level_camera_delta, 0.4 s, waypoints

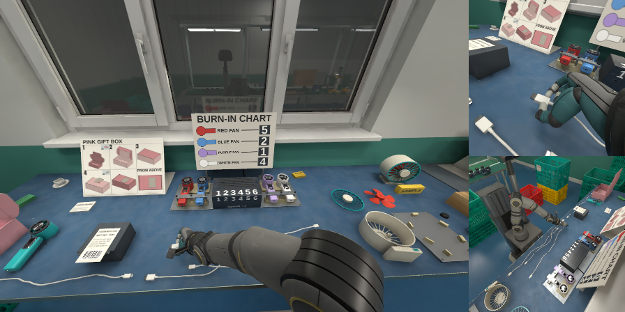R -206 573 304, -57 82 -12, -20 0 98, 5, tips 15 26 90, 15 50 92, 5 37 55. Base. Camera 617, 0 53 85, 100 0 0

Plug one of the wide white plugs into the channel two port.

R502487501500500500495t500508497i501492496m500501498 B500500500
